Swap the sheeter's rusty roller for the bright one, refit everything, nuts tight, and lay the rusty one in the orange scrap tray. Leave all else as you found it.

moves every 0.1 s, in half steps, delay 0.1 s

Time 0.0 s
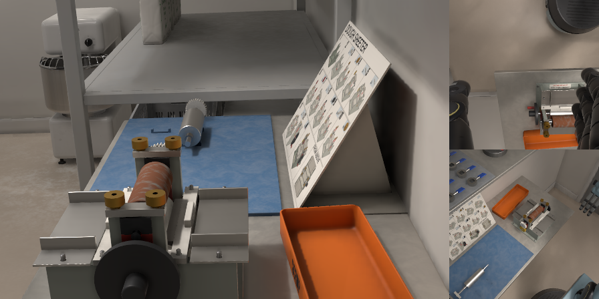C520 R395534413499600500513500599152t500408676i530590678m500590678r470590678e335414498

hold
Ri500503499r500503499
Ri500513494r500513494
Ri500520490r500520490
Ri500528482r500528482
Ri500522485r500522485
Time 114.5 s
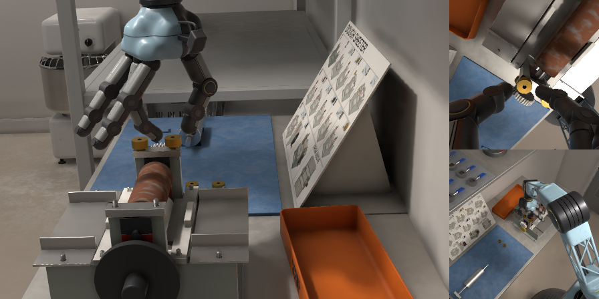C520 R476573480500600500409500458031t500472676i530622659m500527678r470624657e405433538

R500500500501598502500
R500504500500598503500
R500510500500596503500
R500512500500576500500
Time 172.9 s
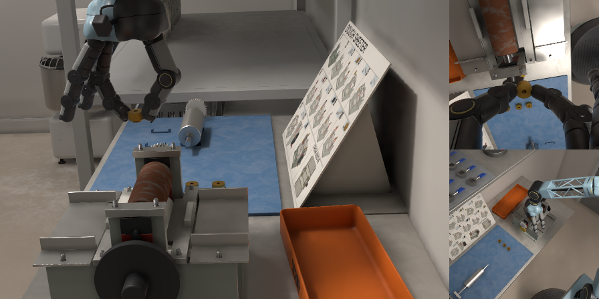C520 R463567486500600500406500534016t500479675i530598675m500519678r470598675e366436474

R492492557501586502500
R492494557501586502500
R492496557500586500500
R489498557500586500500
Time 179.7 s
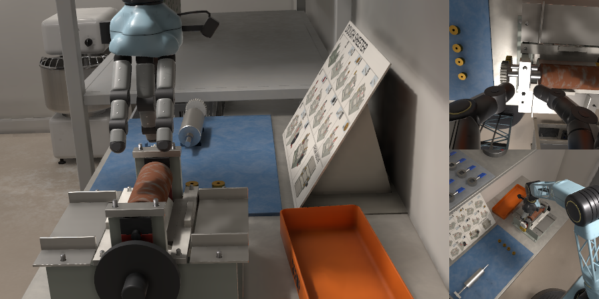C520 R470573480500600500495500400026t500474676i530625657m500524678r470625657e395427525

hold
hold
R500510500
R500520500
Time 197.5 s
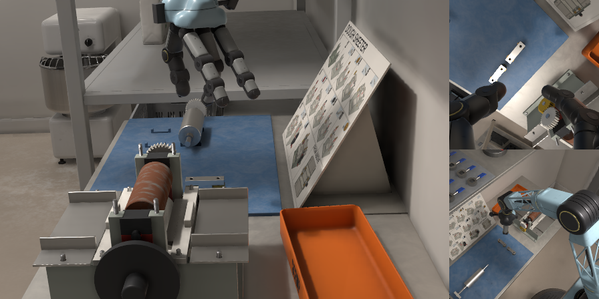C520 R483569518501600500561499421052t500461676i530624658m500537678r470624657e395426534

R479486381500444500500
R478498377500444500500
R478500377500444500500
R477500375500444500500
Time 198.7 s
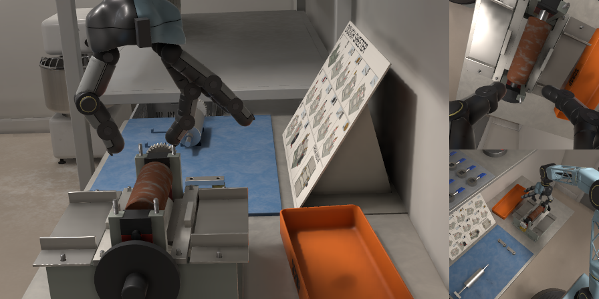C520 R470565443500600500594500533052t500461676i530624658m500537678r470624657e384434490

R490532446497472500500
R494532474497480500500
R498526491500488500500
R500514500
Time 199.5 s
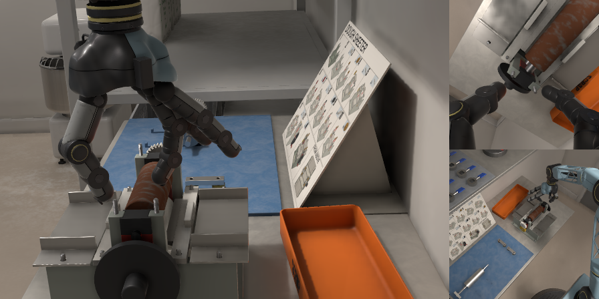C520 R468573431500600500583500555052t500461676i530624658m500537678r470624657e384441479

R500518500
R500530500
R500538500
R500538500
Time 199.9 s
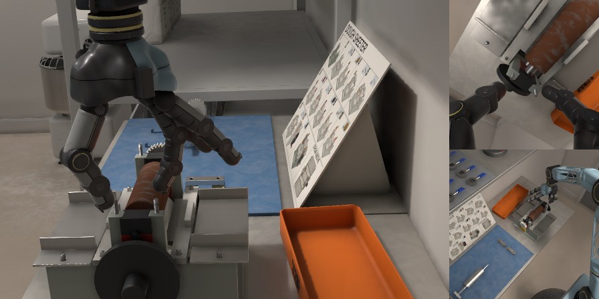C520 R468577430500600500583500555052t500461676i530624658m500537678r470624657e385443479

R501532502
R500522500
R500512500t500502500m500498500
Rt500505500m500495500
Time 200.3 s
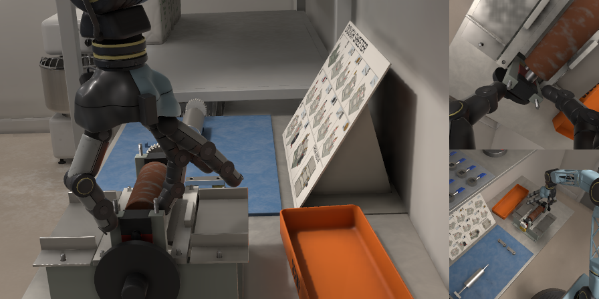C520 R468583431500600500583500555052t500461676i530624658m500537678r470624657e387446477

hold
Rt500506500m500495500
Rt500506500m500495500
R500500500t500501500m500499500
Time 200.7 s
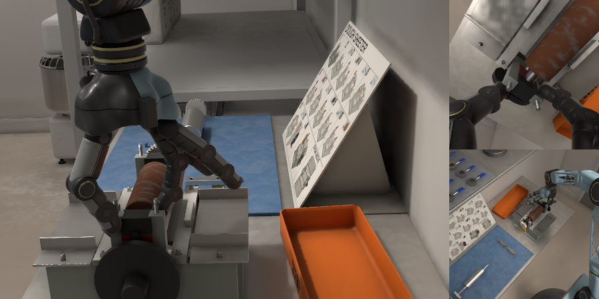C520 R468584431500600500583500555042t500466676i530624658m500532679r470624657e387446477

Rt500503499m500494499r500499501
Rt500506498i500496503m500490497r500496504
Rt500508497i500492507m500487496r500493506
R500492500i500492507r500492506
R500484500t500509498i500492506m500487497r500492506
R500480500i500492506r500492506
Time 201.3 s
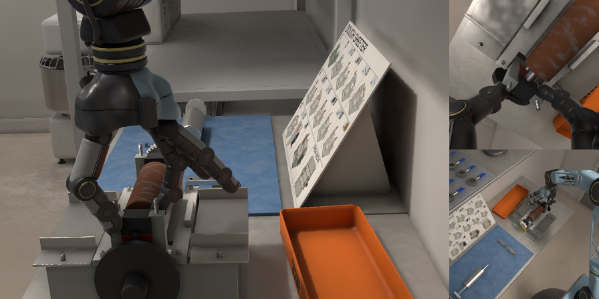C520 R468584431500600500583500555040t500467676i530618663m500530678r470618662e387446477

R500482500500496500500i500492505r500492505
R500490500500474500500i500492505r500492505
R500496500499448498500i500493504r500492505
R500500500499436498500t500507498i500492504m500489497r500492505
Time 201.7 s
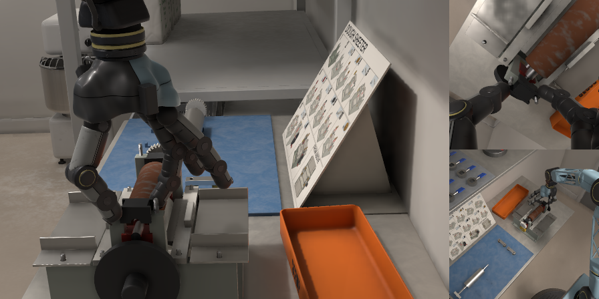C520 R468580431500600500579500561039t500467676i530608670m500530678r470609669e386444477

R500500500500434500500t500508498i500493504r500492505
R500502500500434500500i500493504r500491504
R499500498500434500500t500507499i500494503m500493499r500493503
R500498500500434500500i500496502m500493499r500495502
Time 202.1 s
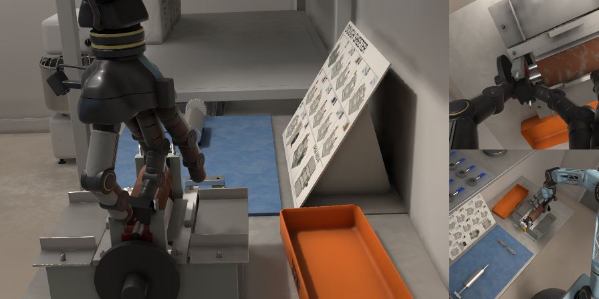C520 R468580431500600500542500591026t500473674i530600674m500523676r470600674e382446472

R500500500499440498500
R500500500499462498500t500505499i500498501m500493498
R500500500500486500500t500505499m500493498
R500500500t500504500m500494499
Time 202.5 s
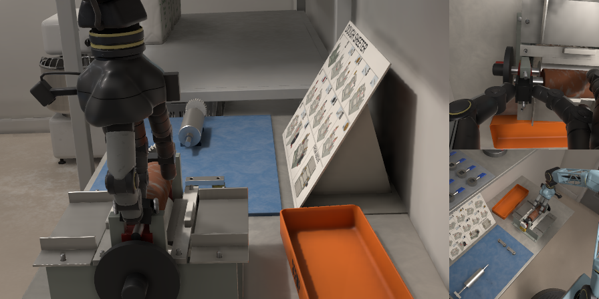C520 R468580431500600500502500600021t500476674i530596676m500521676r470595676e379447468

Rt500501500i500500499m500498500r500501500
R498498501t500503500i500503498m500494499r500503499
R500490500t500502500i500502499m500496499r500502499
R500476500t500503500i500502499m500494499
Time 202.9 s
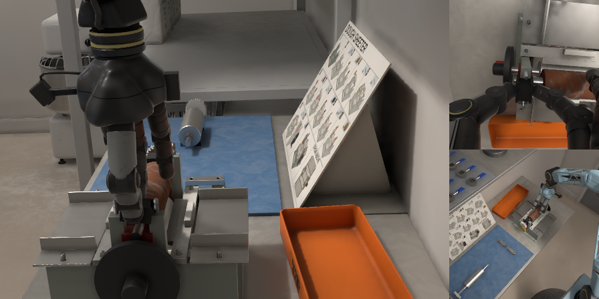C520 R468580431500600500501500600021t500476675i530595676m500521677r470596676e379447468

R500456503500502500500t500504499
R499444511500508500500r500501500
R499442540500518500500t500505499m500493498
R498450571500526500500
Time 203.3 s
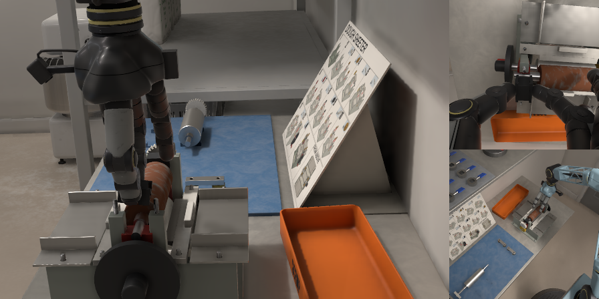C520 R468572431500600500504500600021t500476675i530597675m500521678r470597675e377443471

R497468602500534500500t500505499m500492498r500499500
R498484622501538502500t500506498i500499501m500490497r500498501
R496494629501540502500t500507498m500488496r500498501
R496496629501540502500t500509497i500498501m500487495r500498501
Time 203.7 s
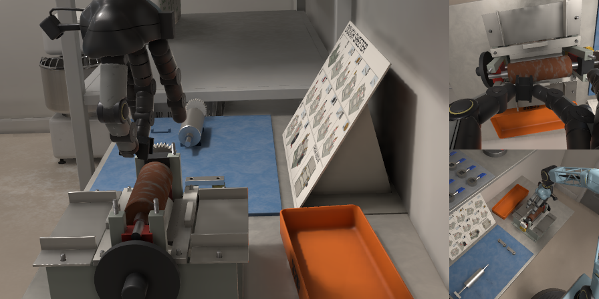C520 R467565451501600500527500596020t500477676i530597675m500521678r470597675e376433485

R496498629501540502500t500510497m500485495
R496500629501540502500t500511496m500484494
R496500629501538502500i500499500e503474562
R496500629503538500500
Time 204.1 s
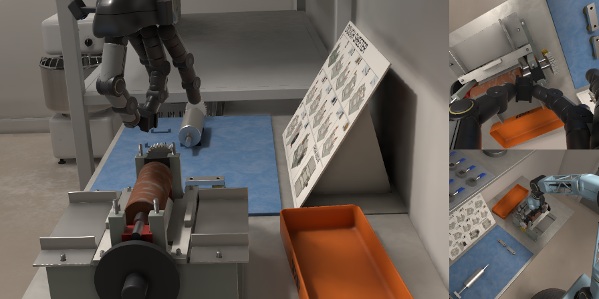C520 R466565478500600499554500584019t500477675i530595676m500520678r470595676e377425501

R496502629503540500500
R496506629501540502500
R495516627501540502500
R495530622502540499500
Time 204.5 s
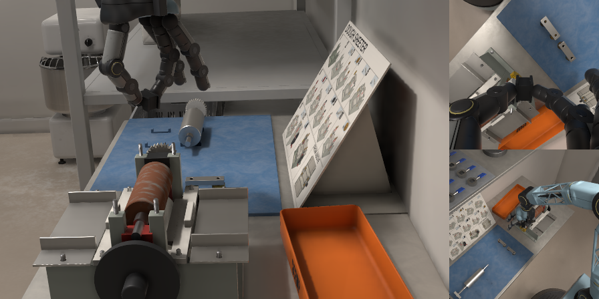C520 R465565505500600500576500565019t500477675i530594676m500520678r470595676e378420514

R496554613503540500500
R497574605501538502500
R499592588501538502500
R499602572502540499500
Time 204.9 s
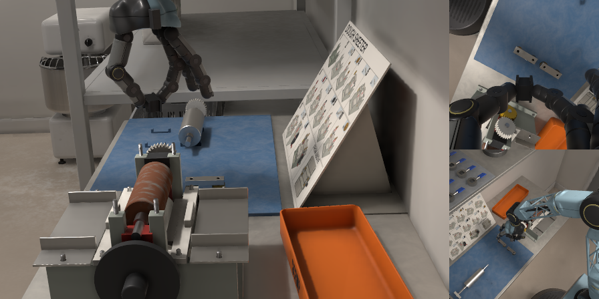C520 R464576529500600500592501540019t500477675i530594676m500520678r470595676e385422525

R498608558502540499500
R498610548502538499500
R499600537499532498500
R499586524499526498500
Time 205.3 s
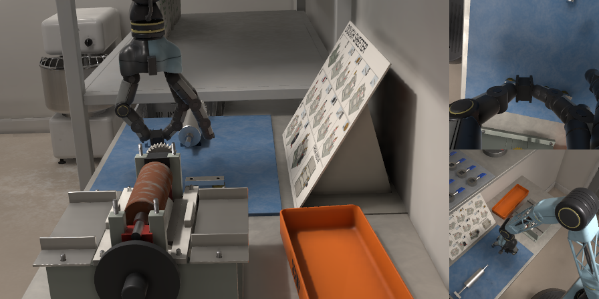C520 R463598542499600500599501512019t500477675i530594676m500520678r470595676e402431533

R500566513500520497500
R501550504502514499500
R500532500
R500518500t500507497m500487495
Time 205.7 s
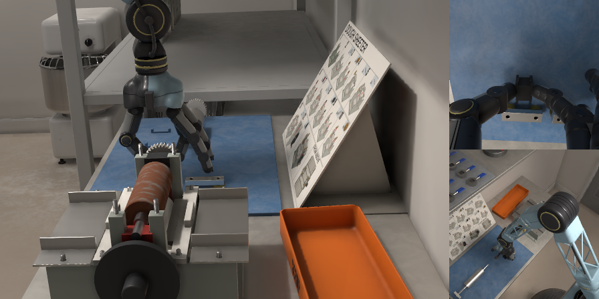C520 R463613546500600500600500496019t500477675i530594676m500520678r470595676e412440538

R500506500t500502499m500496498
Rt500499500m500501500
hold
Rt500499500m500501500
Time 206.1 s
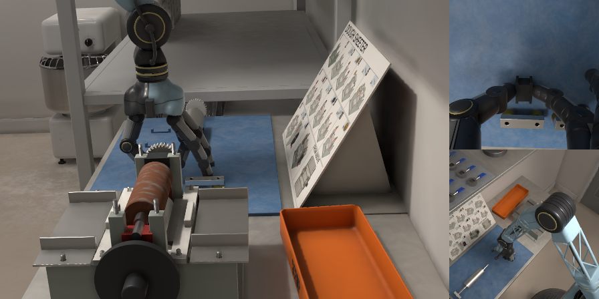C520 R463615546500600500600500496021t500476675i530594676m500521678r470595676e414442539

Rt500499500
Rt500497500m500503500
Rt500494500i500510495m500506500r500510495
Ri500517491m500505500r500518490
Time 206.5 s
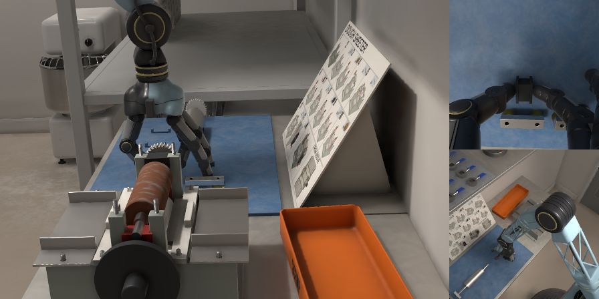C520 R463616546500600500600500496024t500475675i530594676m500523678r470595676e414442539

Ri500517491r500520488
Ri500516490r500516489
Ri500514490r500513490
Ri500512491r500510492
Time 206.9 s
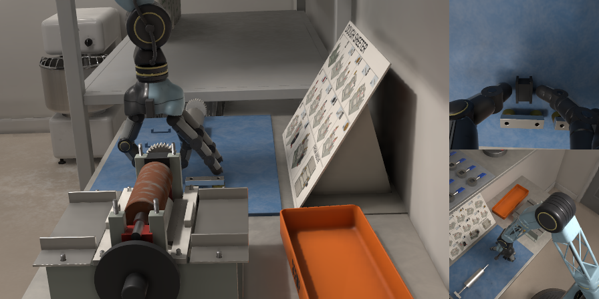C520 R463615546500600500600500496034t500470676i530612667m500528678r470614665e414442538

hold
hold
R500490500i500501499
R500478500500502500500t500498500m500503500
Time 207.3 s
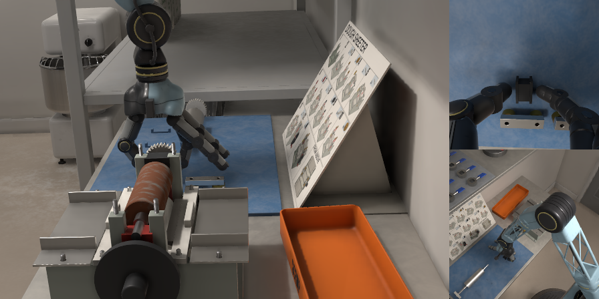C520 R463615546500600500600500496035t500470675i530623658m500528678r470624658e414442538

R499458498500512500500t500494500m500506500
R499444496500526500500t500491500i500502498m500509500
R500426487500546500500
R500414477500564500500
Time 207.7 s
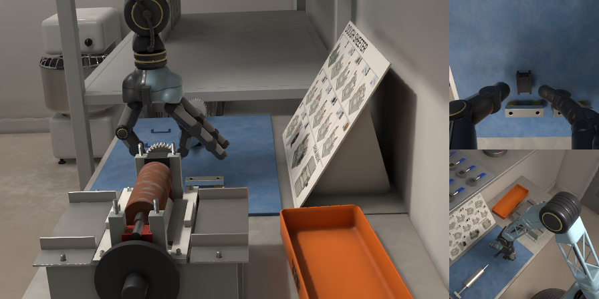C520 R463608545500600500599500487044t500465676i530623659m500533678r470624657e409436539

R501402463500578500500
R501396453501586502500
R502396442501590502500i500503497
R505400432500590503500
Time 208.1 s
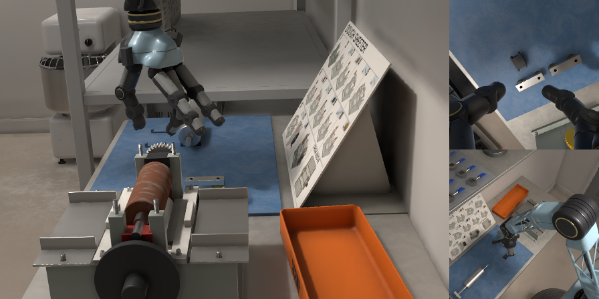C520 R463588538501600500578499437053t500461676i530623659m500537678r470624657e394425543

R506414418500590503500
R509430406501590502500
R510450392501590502500e492496483
R513466385500590503500e508506481
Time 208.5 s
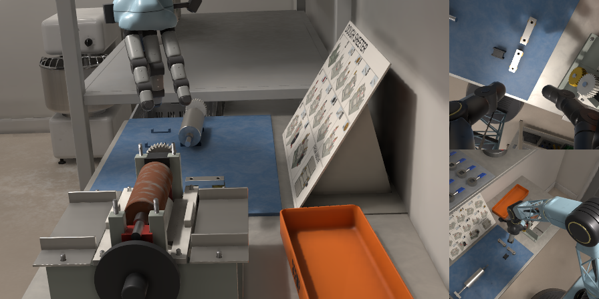C520 R464569522501600501522500402053t500461676i530622659m500537678r470624657e384419544

R514484381498590501500e526516482
R516496382498588501500
R512506390500582500500
R512512403500572500500
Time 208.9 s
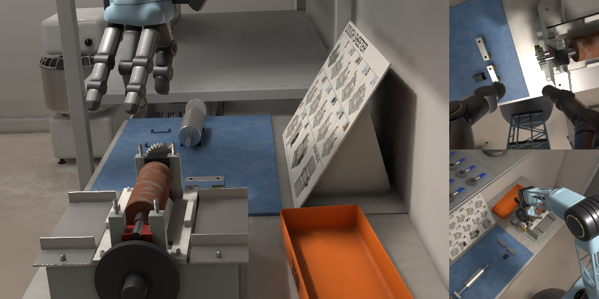C520 R467565498500600500457500410053t500461676i530622659m500537678r470624657e389422540

R510524426498560501500
R507532448498548501500
R504534473499532498500
R501526489499516498500
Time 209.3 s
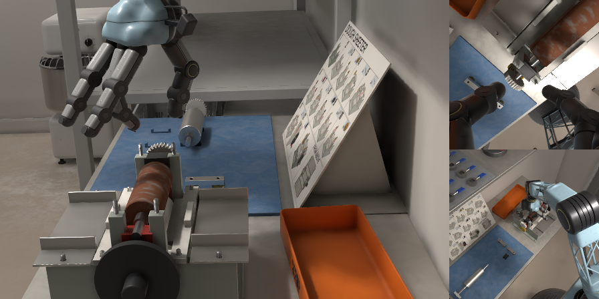C520 R470569482499600501421500439053t500461676i530622659m500537678r470624657e398428536

R499514498
hold
hold
hold
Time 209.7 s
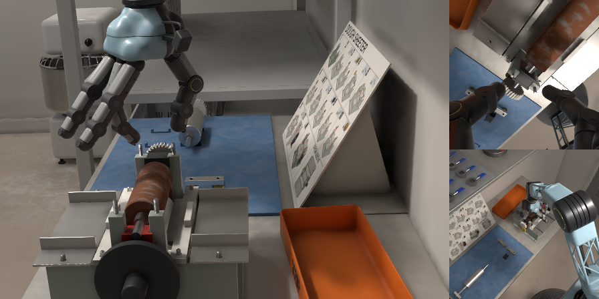C520 R470573480500600500417500445053t500461676i530622659m500537678r470624657e400430536

R500508500
R500518500
R498532501500502500500
R498538501
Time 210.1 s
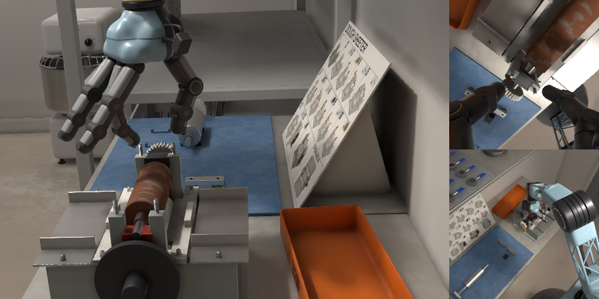C520 R470574480500600500417500444053t500461676i530622659m500537678r470624657e401431536

R498538501
R500532500
R499524498
R499512498t500501500i500502498m500498500
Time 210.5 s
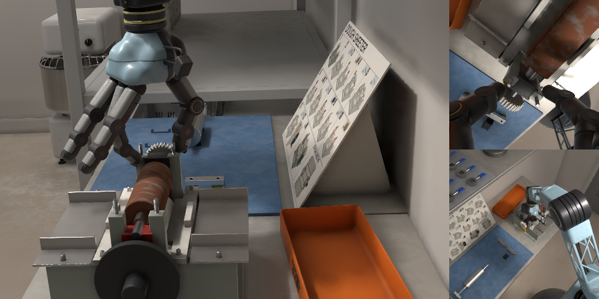C520 R470582480500600500416500445053t500461676i530622659m500537678r470624657e405434534

R500504500t500504500m500495500
hold
Rt500505500i500503497m500495500
Rt500504500m500495500
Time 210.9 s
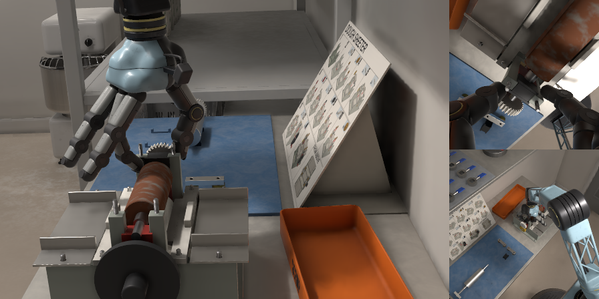C520 R470584480500600500416500445047t500463676i530621660m500534678r470624657e406435534

Rt500504500m500495500
Rt500501500m500499500
Rt500503499i500502498m500495498r500498502
Rt500506499i500499501m500490497r500493506
Rt500507498i500494505m500488496
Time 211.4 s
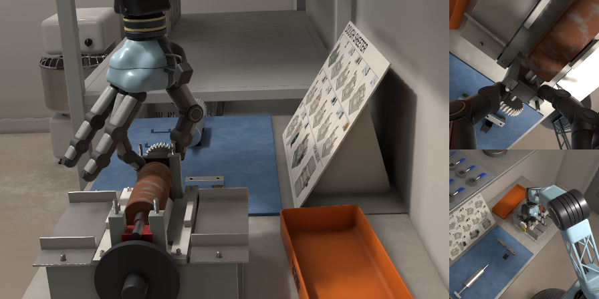C520 R470584480500600500416500445042t500465676i530620661m500531678r470624658e406435534

Ri500492506m500489497r500492506
R498496501t500508498i500492506m500488497r500492506
R498492501i500493505r500492506
R500484500i500494504r500492505
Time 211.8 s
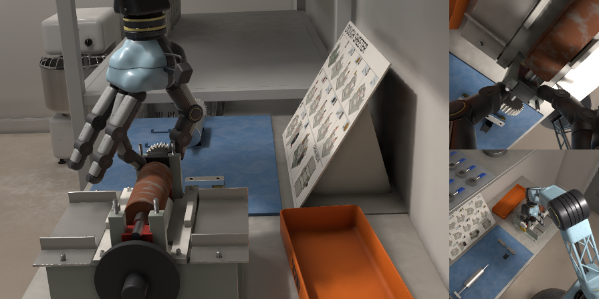C520 R470584480500600500416500445040t500466675i530612667m500530677r470614666e406434534

R500480500i500494504r500492505
R500482500r500492505
R500490500500496500500i500496502r500492505
R500496500500472500500
